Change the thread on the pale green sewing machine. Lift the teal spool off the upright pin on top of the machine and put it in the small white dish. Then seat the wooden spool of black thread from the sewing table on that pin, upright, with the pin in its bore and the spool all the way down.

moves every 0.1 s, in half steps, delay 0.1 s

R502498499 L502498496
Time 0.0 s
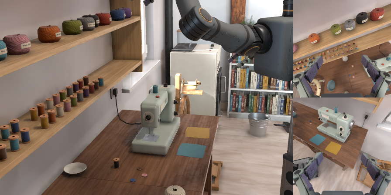C519 R622635778421560485477494597106e692617711 L489532633422557525546524586106e541546552

L502502499
L497512511499502498500
L490534531500506496500
L481558555500510493500
L475586577501514490500
L475614593502516487500
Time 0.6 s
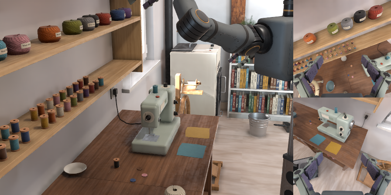C519 R622635778421560485477494597106e692617711 L488538638424559528549523584106e537549554

L481638602502518483500
L491658605502518480500e455606566
L505672599504516479500e470612564
L521678592505514476500e481632559
L532676579506510475500e499634554
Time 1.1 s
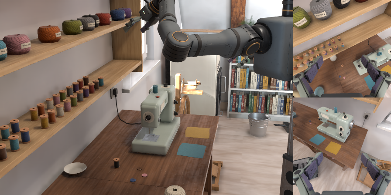C519 R622635778421560485477494597106e692617711 L482570661437568538562515577106e526570569

L540666565506508475500
L543646549506506478500
R502498496 L541620534504504484500
L535588521504502486500
L526554508
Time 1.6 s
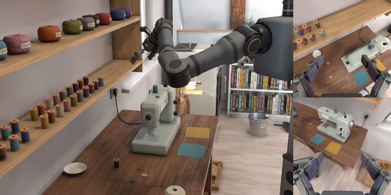C519 R622635778421560485477494597106e692617710 L489604676452576544568501574106e528597578

L514524501
hold
hold
hold
hold
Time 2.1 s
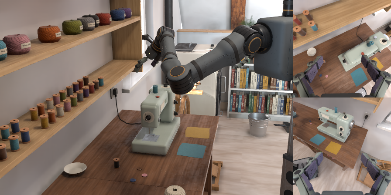C519 R622635778421560485477494597106e692617710 L493614678455577545568497573106e530602578

hold
L503496494
hold
L503496494
hold
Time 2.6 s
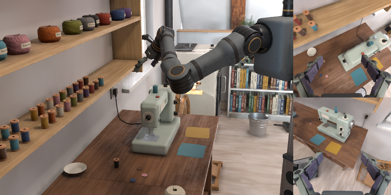C519 R622635778421560485477494597106e692617710 L493614678455577545568497573106e530601578

hold
L506508510502500499460
L512520525504500500460
L519538549505502501460
L527550570507502505460
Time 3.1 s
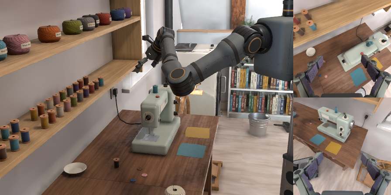C519 R622635778421560485477494597106e692617710 L493615679456577545568496573105e531606581

L536558590508502507465
L542560600508500507500
L547560605507500505500
L550558605506500506500
L551556604506498506500
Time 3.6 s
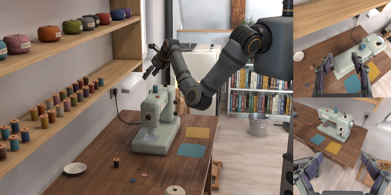C519 R622636778421560485477494597106e692617710 L500629700454573551569494572058e554631608

L552552604506498506500
L550550598505498509500
L546544587503500510500
L531534561500500512500
L513522534498500513500
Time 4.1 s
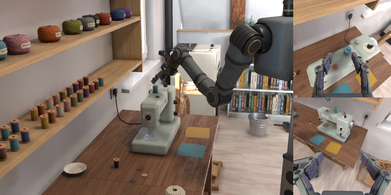C519 R622636778421560485477494597106e692617710 L511642724450569552569495572058e578635630

L503512512
L498504501
hold
hold
hold
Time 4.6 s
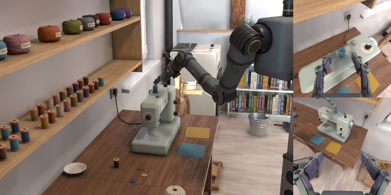C519 R623635778421560485477494597106e692617710 L513645729446567551569500572058e582634633

hold
hold
L498498497
hold
hold
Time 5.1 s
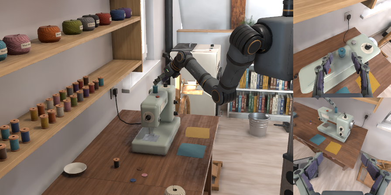C519 R623635778421560485477494597106e692617710 L513645729446567551569500572058e582634633

hold
L493510504
L485524511
L477540520
L472546523500498500492
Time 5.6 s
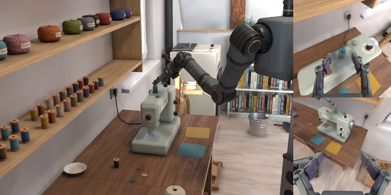C519 R623635778421560485477494597106e692617710 L512646730446567551569500572058e581634634

L473542521
L479532515
L488516507
hold
hold
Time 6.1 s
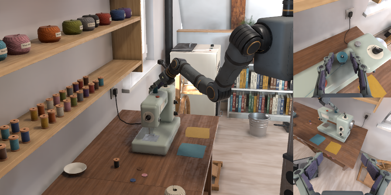C519 R622636778421560485477494597106e692617710 L506655735446567550568500573050e577631636

L501498497501500502460
L501498497500500500460
L501498497500500500460
L499498498500500500460
L499498498500500500462
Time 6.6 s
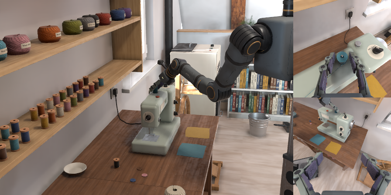C519 R623635778421560485477494597106e692617710 L506656735446567551568500573038e577631636

L501498497
hold
hold
hold
hold
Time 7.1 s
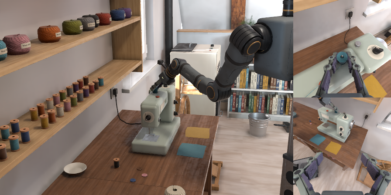C519 R622635778421560485477494597106e692617710 L506656735446567550568500573027e577631636

L501482497
L501466497
L499446498
L501438497
L500432496
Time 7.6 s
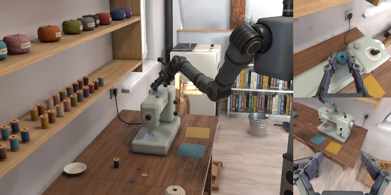C519 R622635778421560485477494597106e692617710 L506651735446567551568500573027e577631637

L499434494
L492442486502498499500
L484454472502494496500
L469470446501488495500
L455478420500482496500
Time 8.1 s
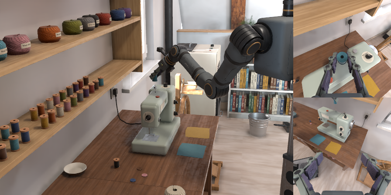C519 R623636778421560485477494597106e692617710 L505637733446567550567499574027e574629639

L446486399500480496500
L440488389498478497500
L440490385498478497500
L441490384498478497500
L441490384498478497500
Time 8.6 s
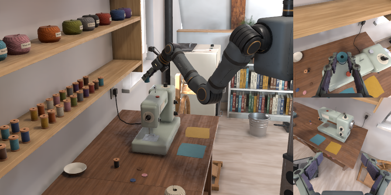C519 R622635778421560485477494597106e692617710 L495634715442569543557497582027e564632625

L443490383496476498500
L443490383496476498500
L445488382496476498500
L445488382496474498500
L448486382496474498500
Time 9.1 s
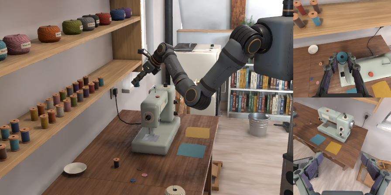C519 R622635778421560485477494597106e692617710 L482632688437571531541497591027e548628602

L452486389496474498500
L457486402496476498500
L467488424496482498500
L479492448496488498500
L490494471497492499500
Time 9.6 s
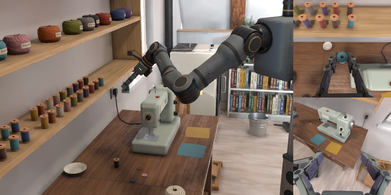C519 R622635778421560485477494597106e692617710 L471629662433573516522499598027e535610579

hold
hold
hold
hold
hold
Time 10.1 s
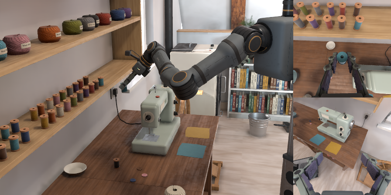C519 R622635778421560485477494597106e692617710 L469629659433573512518500598027e533607577

hold
L504498495
hold
hold
hold
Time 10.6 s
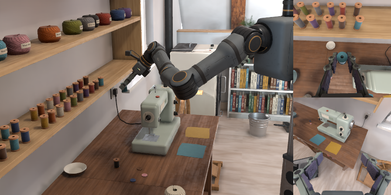C519 R622635778421560485477494597106e692617710 L469629659433573513518500598027e533606576

hold
R502502499 L503500498
R502510499e497510502 L503508498e502518503
R502520499e497522502 L502520496e500528504
R503530498e497532502 L502530496e500538504
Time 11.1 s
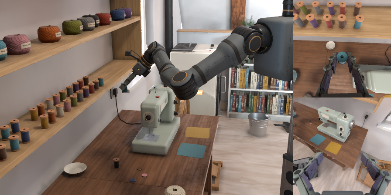C519 R622636778421560485477494597106e692618710 L469629659433573513518500598027e533607576

R503536498e497538502 L501536497e501546506
R502546496e497544502 L503546498e503554505
R501554497e496548500 L502554496e505558504
R502556499e496548500 L502556496e505560504
R502552499e497548502 L501550497e503558505
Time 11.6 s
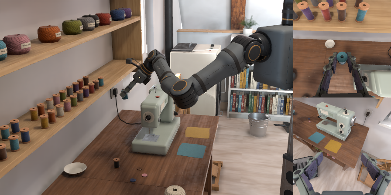C519 R622646778421560485477494597106e692627710 L469639659433573513518500598027e533616576

R503550498e497548502 L503548498e503558505
R503548498e497548502 L503546498e503556505
R503548498e497546502 L502548496e503556505
R502544499e497546502 L502544496e501554506
R501546497e495546503 L501546497e501554506
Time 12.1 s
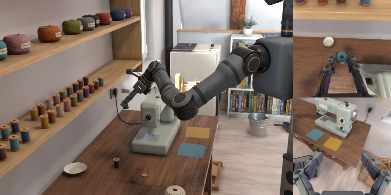C519 R622658778421560485477494597106e692639710 L469652659433573513518500598027e534628576

R501544497e497546502 L501544497e501552506
R502544499e497544502 L501542497e500552504
R502546499e497546502 L503544498e502554503
R502544499e497546502 L503544498e502554503
R503544498e497546502 L503544498e503554505
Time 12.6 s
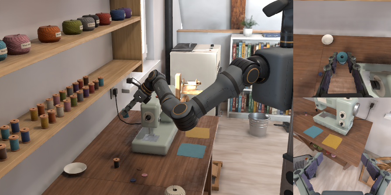C519 R622668778421560485477494597106e692650710 L469662659433573513518500598027e534639576

R503542498e497546502 L502542496e500552504
R503546498e497548502 L502546496e500554504
R501548497e497550502 L501548497e503556505
R501550497e496548500 L502550499e503558505
R502546499e497546502 L502546499e503554505
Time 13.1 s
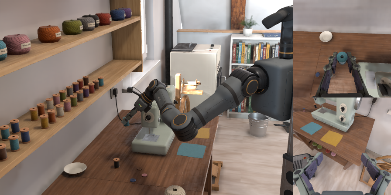C519 R622679778421560485477494597106e692661710 L469673659433573513518500598027e534651576

R502546499e497546502 L503544498e502552503
R502544499e497546502 L502544496e502552503
R502546499e497546502 L502544496e500552504
R502546499e497546502 L501546497e500554504
R502546499e497548502 L501546497e501554506
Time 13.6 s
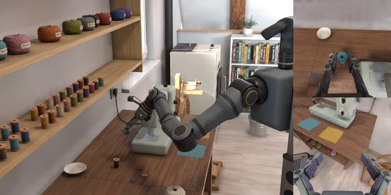C519 R622691778421560485477494597106e692672710 L469684659433573513518500598027e534662576

R501548497e498548501 L502548499e503556505
R502546496e498548501 L503546498e503554505
R503546498e498546501 L503546498e502552503
R502542499e497546502 L502542496e500550504
R502536499e498544504 L501534497e498548504
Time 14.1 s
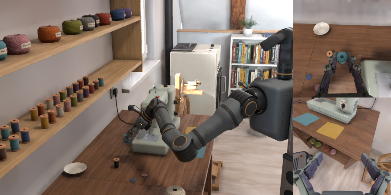C519 R622703778421560485477494597106e692684710 L470696659433573513518500598027e534673576

R502526499e498536504 L501524497e499540505
R502516499e498522504 L502514499e499528505
hold
hold
hold
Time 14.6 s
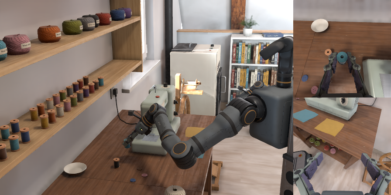C519 R622709778421560485477494597106e692691711 L469702659433573513518500598027e533680576

L486500496
L468500493
L445498488499498503500
L425496483
L408498477500498504500
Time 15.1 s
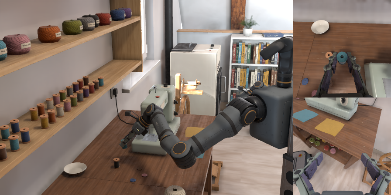C519 R622709778421560485477494597106e692691711 L464702658433573512518500598027e533680578

L397504470500498504500
L393510463501496506500
L392512459501496506500
L393514456501496506500
L395516455501498506500
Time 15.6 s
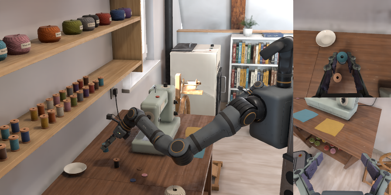C519 R622709778421560485477494597106e692691711 L443704652431572511516501599027e531679583

L398522453502498508500
L404526450501498509500
L413528451
L428530456500498507500
L450524466501498506500
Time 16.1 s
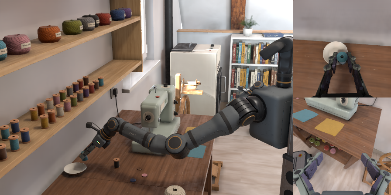C519 R622709778421560485477494597106e692691711 L419709641429569510514500599027e528677594

L468518477
L485506486500498504500
hold
hold
hold
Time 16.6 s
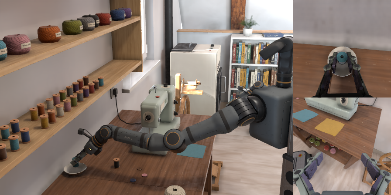C519 R622709778421560485477494597106e692691711 L409714635427567510513500599027e527675599

hold
hold
L503496501
hold
hold
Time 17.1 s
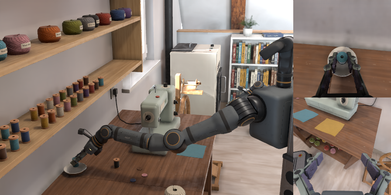C519 R622709778421560485477494597106e692691711 L409714635426567510513500599027e527675599

hold
L505504497
L507514496
L508524498
L508528498
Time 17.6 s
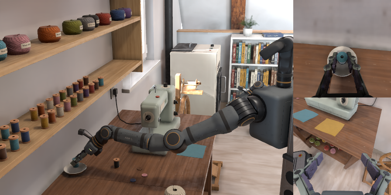C519 R622709778421560485477494597106e692691711 L409715635426567510513500599027e527675599

L508526498
L507518496500500500521
L505508497
hold
L504498500
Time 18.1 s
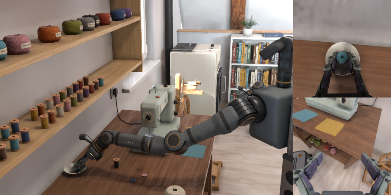C519 R622709778421560485477494597106e692691711 L410721635426567510513500599032e528677600

hold
hold
hold
hold
L510484497
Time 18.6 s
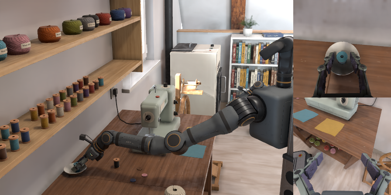C519 R622709778421560485477494597106e692691711 L410722635426567510513500599048e528677600

L518468494500500500510
L532450491
L545440494501502497500
L565446504498506489500
L583458516495508480500
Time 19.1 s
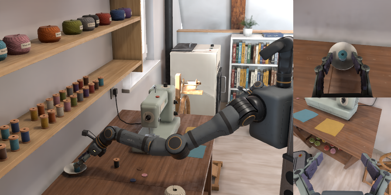C519 R622709778421560485477494597106e692691711 L415714634426567510513500599058e529678590

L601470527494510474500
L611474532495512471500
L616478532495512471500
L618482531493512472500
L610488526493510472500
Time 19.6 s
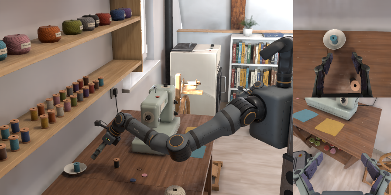C519 R622709778421560485477494597106e692691711 L436707640440579512521501598058e528671577

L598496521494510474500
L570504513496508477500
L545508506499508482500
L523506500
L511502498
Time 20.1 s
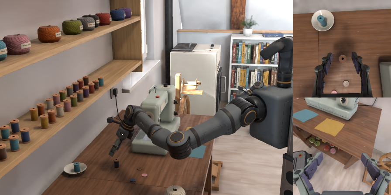C519 R622709778421560485477494597106e692691711 L455707645455588512527501596058e528667573

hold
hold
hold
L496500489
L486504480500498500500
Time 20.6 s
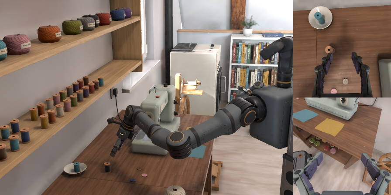C519 R622709778421560485477494597106e692691711 L456708646458590513529500596058e528667573

L473508469499496498500
L466514462499496498500
L465526460500496500500
L470538464498496501500
L481546476
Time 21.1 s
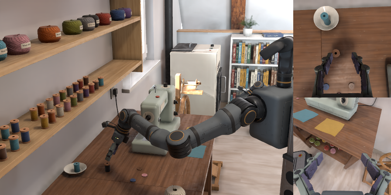C519 R622709778421560485477494597106e692691711 L450711639459590512527500596058e528666572

L493550488498498501492
L501544495
L504532500501500502500
L503514498
L503504498
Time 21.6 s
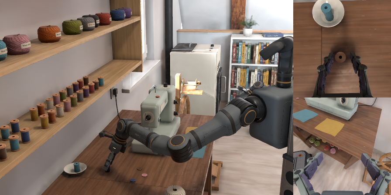C519 R622709778421560485477494597106e692691711 L447722636458590510525501597050e530671573

hold
L503498498500500500460
L503496498500500500460
L503496498500500500460
hold
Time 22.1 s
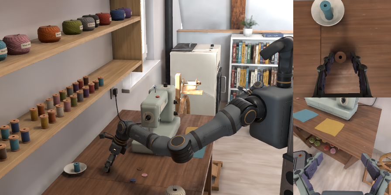C519 R622709778421560485477494597106e692691711 L447723636458590511525500597050e530671573

L502498499500500500460
L502498499500500500470
hold
hold
hold
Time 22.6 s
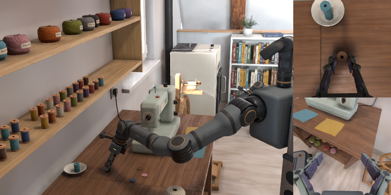C519 R622709778421560485477494597106e692691711 L447722636458590511525500597028e530672573

hold
L503482498
L504464500
L505444501499498503500
R503498498 L511432507499498505500
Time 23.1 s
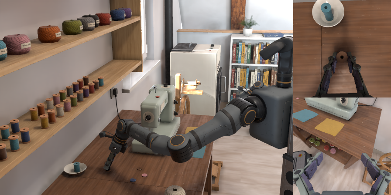C519 R622709778421560485477494597106e692691711 L447721636458590511525500597028e529670573

L528424525496498509500
L547422545495500515500
L562422559496502516500
L569422566500502516500
L565418568504502514500
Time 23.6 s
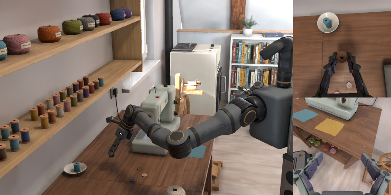C519 R622709778421560485477494597106e692691711 L454704644450586508524505597028e528666573

L558412568506504515500
L546404568510504513500
L533398569513504511500
L520394570514504508500
L512396572514504508500
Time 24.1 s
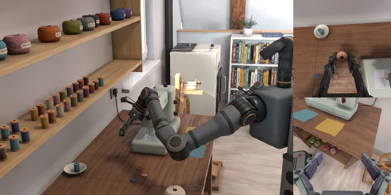C519 R622709778421560485477494597106e692691710 L466684660442580514527502596028e528676586

L509400578515504505500
L508406586514506504500
L511414595511506503500
L518424603508504502500
L527434607504504500500
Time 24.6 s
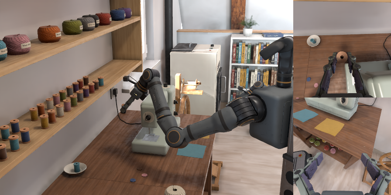C519 R622709778421560485477494597106e692691710 L468662678441577524530493595028e530677617

L536440609502504499500
L544442607499502498500
L550444605498502497500
L558444600494500494500
L567444595494500494500
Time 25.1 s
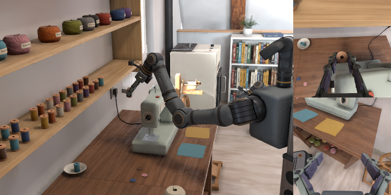C519 R622709778421560485477494597106e692691710 L475648703443578526532492595028e541664646

L577448589493500492500
L587454581493500492500
L596466574491500489500
L603478565490500487500
L601494554490500487500
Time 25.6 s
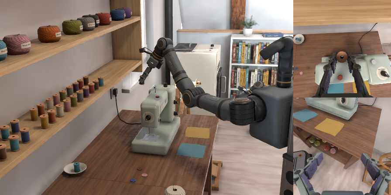C519 R622709778421560485477494597106e692691710 L492638724449584520530495595028e554645661

L591508542490500487500
L572516528491500489500
L549516516494500490500
L525510504
hold
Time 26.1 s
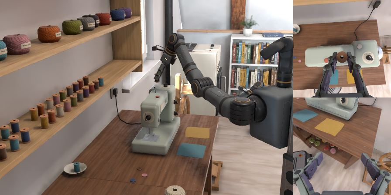C519 R623709778421560485477494597106e692691710 L510639734456589513529500596028e563636666

hold
L500498496
hold
L498498497
L492498498
